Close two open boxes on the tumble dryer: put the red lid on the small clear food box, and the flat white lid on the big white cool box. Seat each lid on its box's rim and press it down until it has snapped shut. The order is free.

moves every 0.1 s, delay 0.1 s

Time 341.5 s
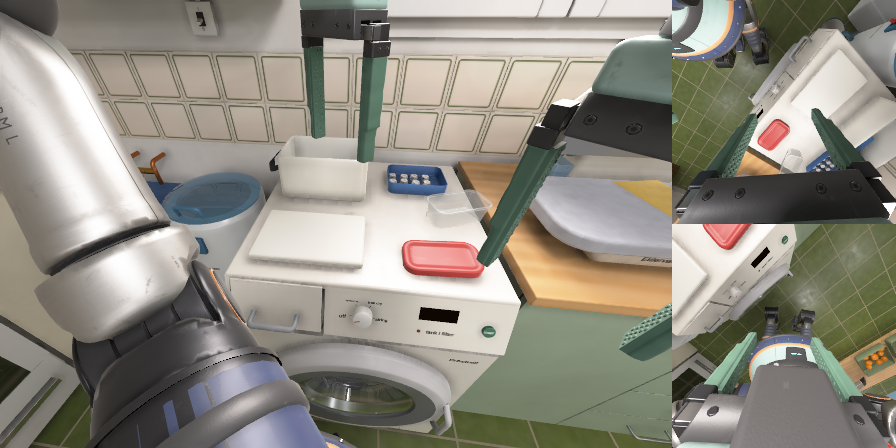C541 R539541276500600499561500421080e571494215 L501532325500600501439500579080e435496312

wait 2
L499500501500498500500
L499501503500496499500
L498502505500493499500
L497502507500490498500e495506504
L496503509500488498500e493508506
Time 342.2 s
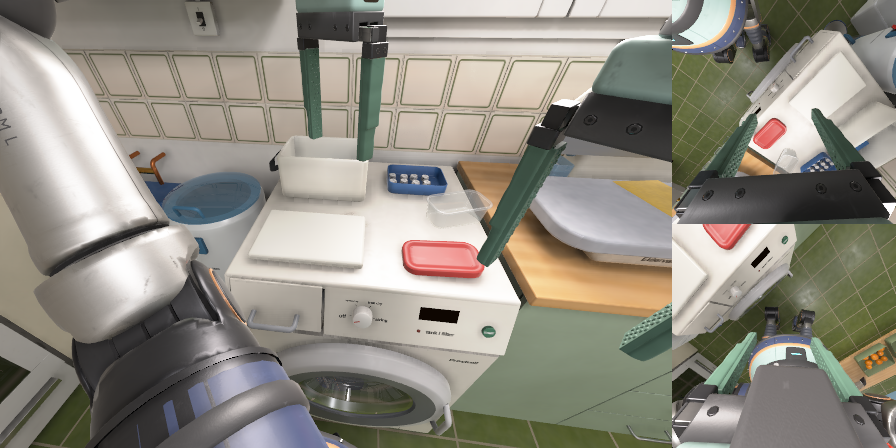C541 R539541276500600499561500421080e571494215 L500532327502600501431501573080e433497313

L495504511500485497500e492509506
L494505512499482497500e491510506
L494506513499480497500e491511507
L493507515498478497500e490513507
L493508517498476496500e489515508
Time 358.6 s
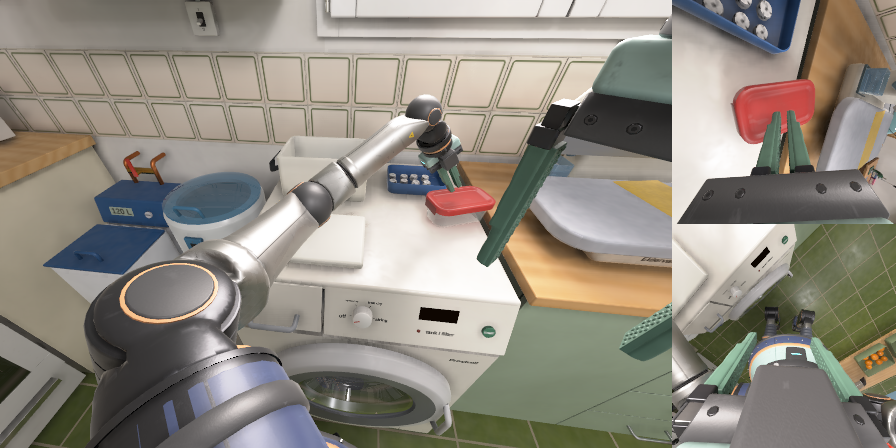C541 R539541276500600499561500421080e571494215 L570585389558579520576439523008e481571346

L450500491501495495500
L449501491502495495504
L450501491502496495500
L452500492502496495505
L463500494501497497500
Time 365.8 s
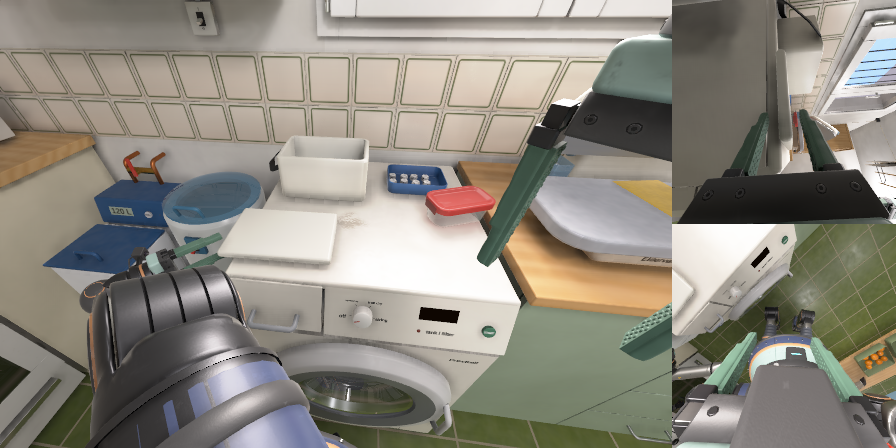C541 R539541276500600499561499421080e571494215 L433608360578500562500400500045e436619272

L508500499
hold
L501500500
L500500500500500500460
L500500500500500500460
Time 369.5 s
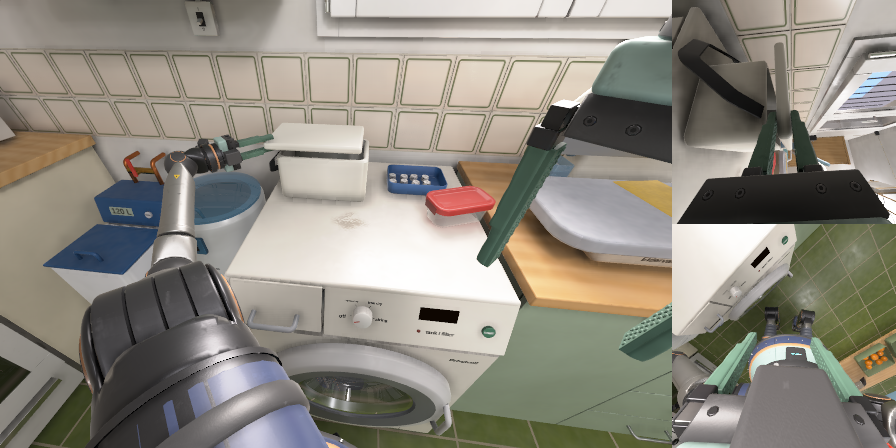C541 R539541276500600499561500421080e572494215 L456569423579500562500400500020e426594321

hold
hold
hold
L501506500
L501513500
L500513500501500499500
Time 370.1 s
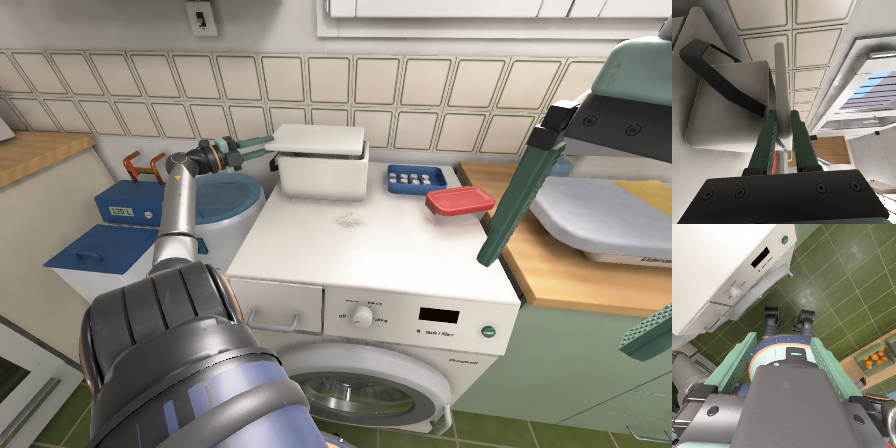C541 R539541276500600499561500421080e571494215 L456571423579500562500400500020e426595321

L500510500501500500515
hold
hold
hold
L500505500
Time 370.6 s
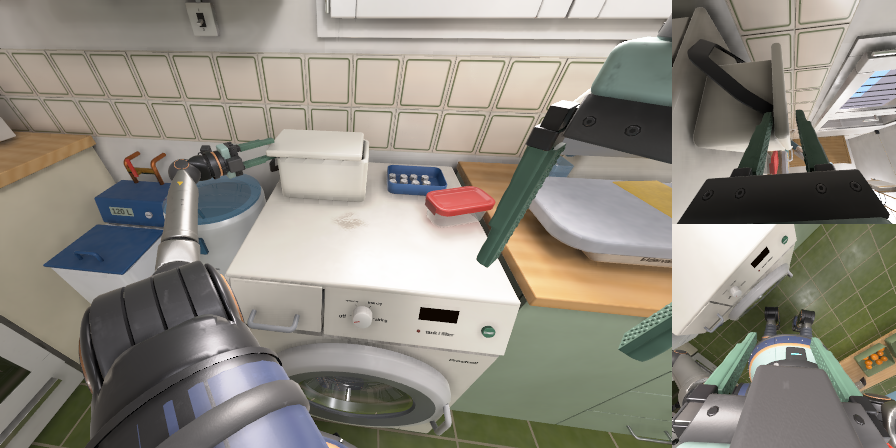C541 R539541276500600499561500421080e572494215 L456573423579499562500400498034e427596321

L492504494
L483503487
L480496484e494503492
L484489486
L494476494499500501500
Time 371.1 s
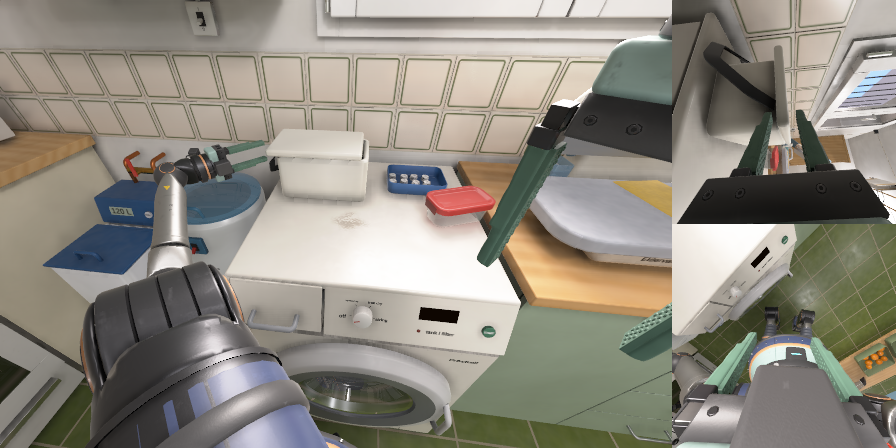C541 R539541276500600499561500421080e572494215 L449573418579499562500400499035e425597318

L506466502498500503491
L522476509494500507500
L536493515490500512489
L542501519488500514500
L543503519488500515492
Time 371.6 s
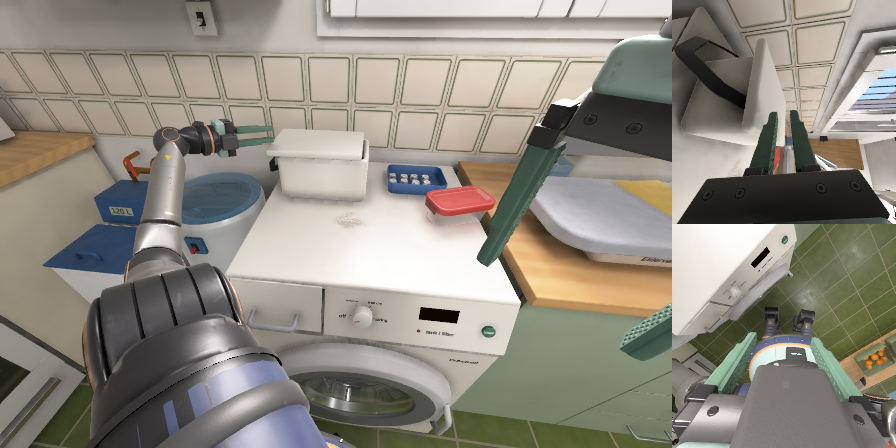C541 R539541276500600499561499421080e571494215 L460562422578517561514401510018e420588322

L543504518489500515500
L542503517489500514491
L541503517488500514500
L538503516489500514500
L525507512493499510500
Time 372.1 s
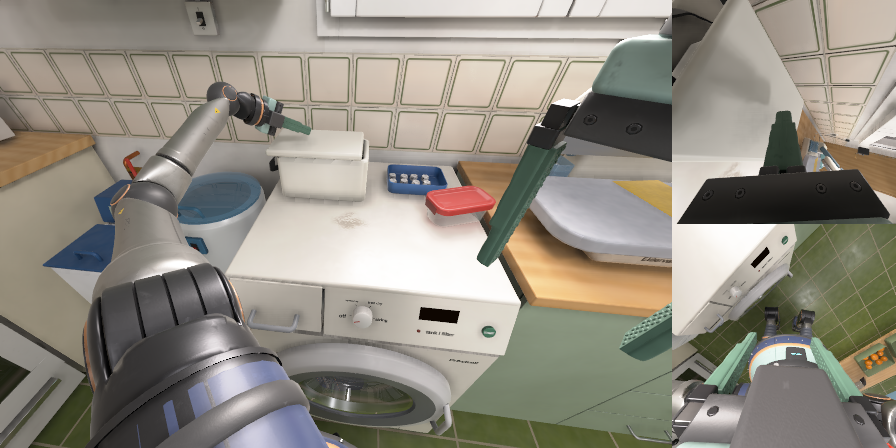C541 R539541276500600499561499421080e571494215 L485564432567553552542415532000e423555336

L512511507496499505500
L504510503
hold
L501500500
L501500500
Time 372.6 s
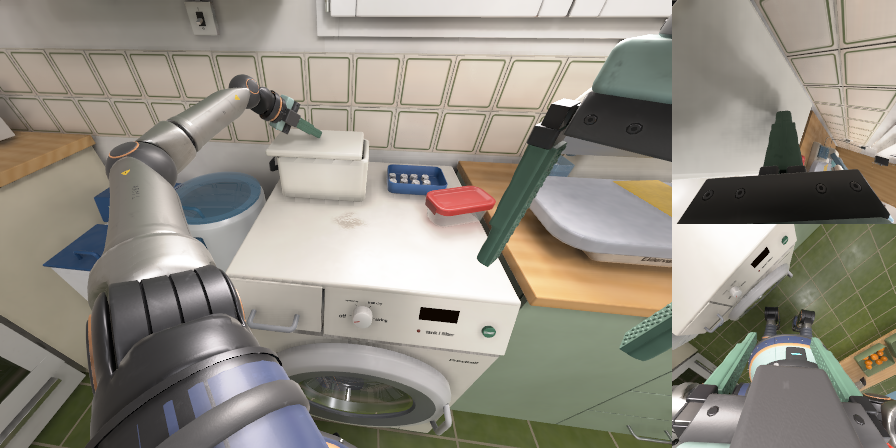C541 R539541276500600499561500421080e571494215 L488567434564557550545418535000e425548338

hold
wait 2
L500502500
L500504500
L500506500
L500506500
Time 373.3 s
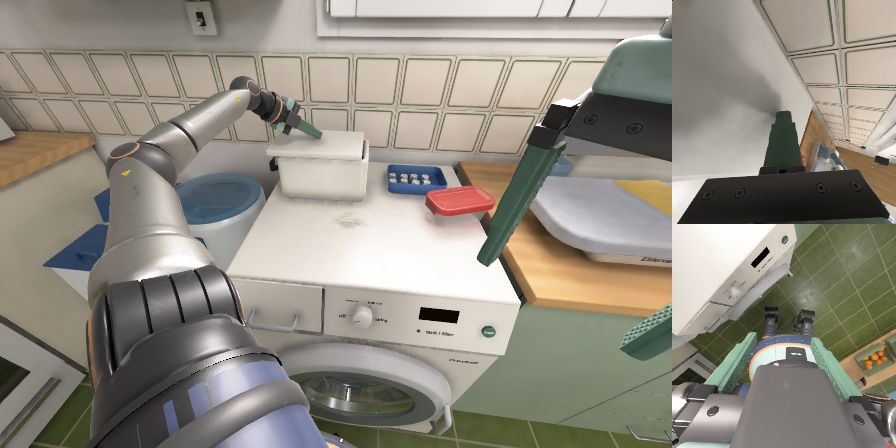C541 R539541276500600499561500421080e571494215 L488568434564557550545418535000e425548338

L500500500
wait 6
L500501500
hold
L503501500
L507501499499500501500
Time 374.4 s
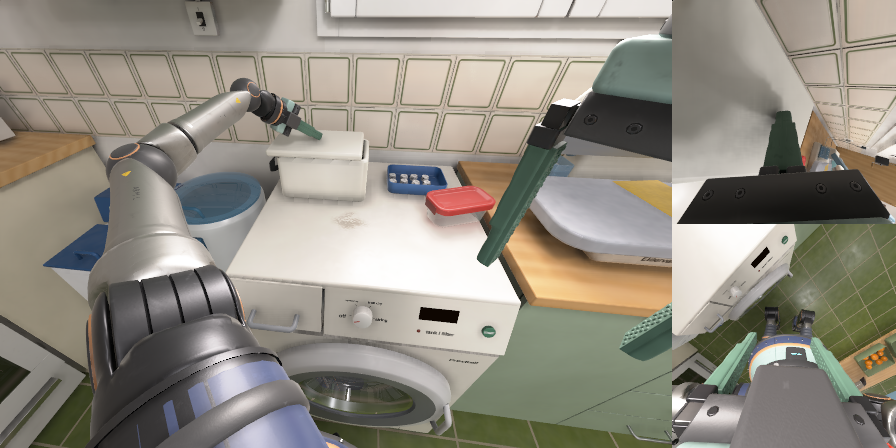C541 R539541276500600499561500421080e571494215 L489569434564557551545418535000e425548338

L509501498
L510501498
L509501499
L508501499
L505501499
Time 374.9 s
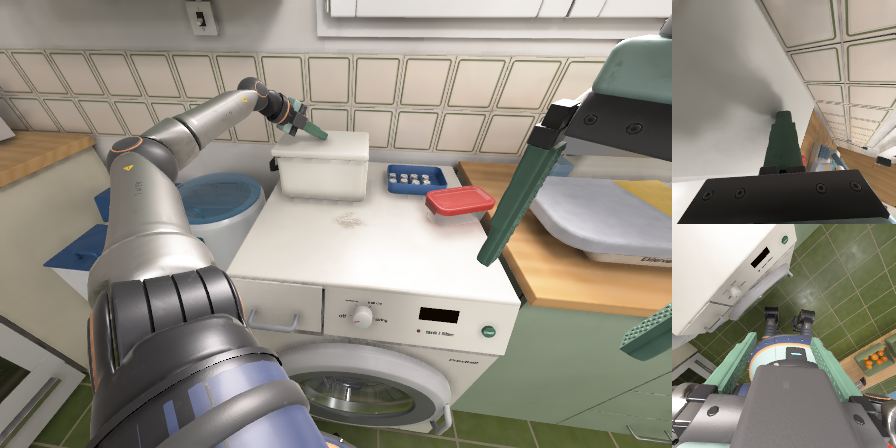C541 R539541276500600499561500421080e571494215 L493569433564558550546419536000e427545339

hold
hold
L501506500
L501510500
L500514500
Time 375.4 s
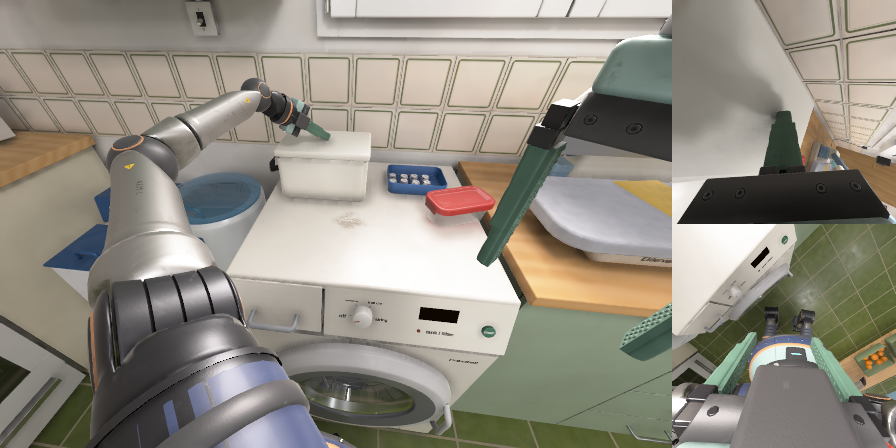C541 R539541276500600499561500421080e572494215 L494569433564557551545418535000e427546339

L499519500
L499523500
L499527500
hold
hold
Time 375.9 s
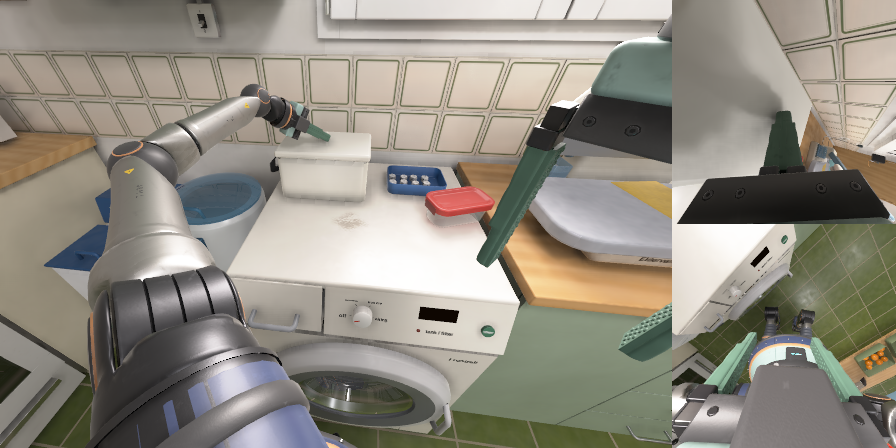C540 R539541276500600500561500421080e572494216 L495569434566554552543416533000e426548339

L500520500
L500512500
L500499501
L500485500498500502512
L499472494
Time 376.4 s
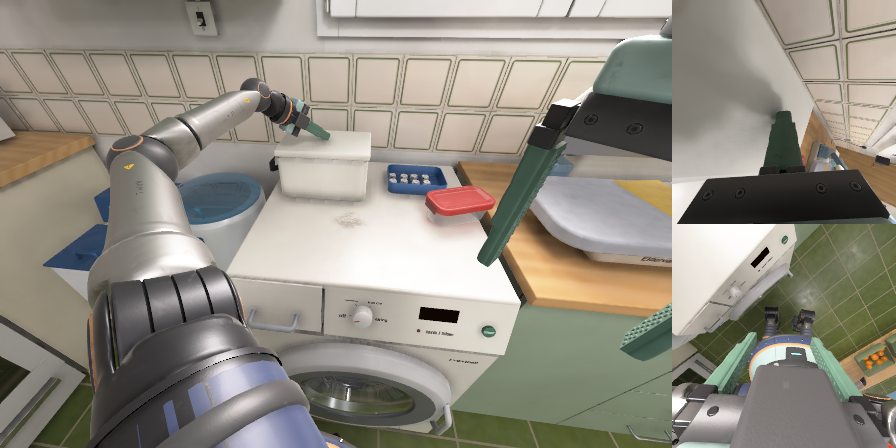C541 R539541276500600499561499421080e571494215 L494566433564558550546418536001e427544338

L498467486500501500538
L497471477
L497473470500500500540
L496473467500500500537
L495474468500500500540
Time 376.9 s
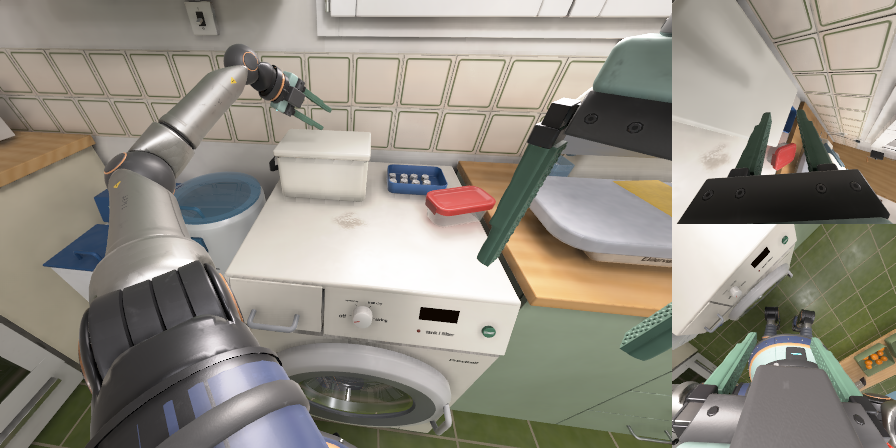C541 R539541276500600499561499421080e571494215 L492550420564558550546418535046e424554337

L495478472500500500534
L497484479
L499492489
hold
hold
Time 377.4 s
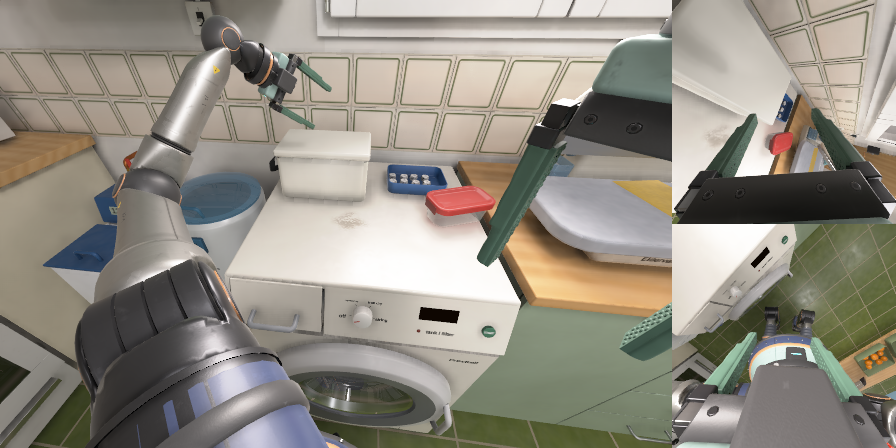C541 R539541276500600499561500421080e571494215 L491543411564558551546418535080e424558337

hold
hold
hold
hold
hold
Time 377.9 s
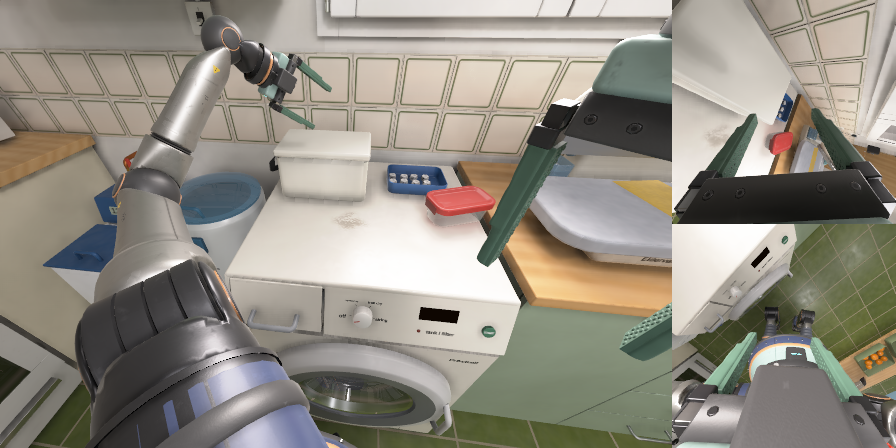C541 R539541276500600499561500421080e571494215 L491543411564558550546418535080e424558337

hold
hold
hold
hold
hold
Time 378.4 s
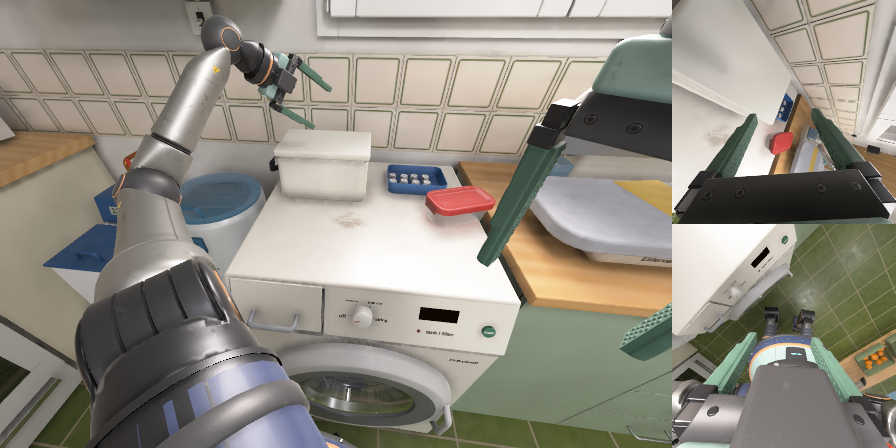C541 R539541276500600499561500421080e571494215 L491543411564558550546418535080e424558337

done
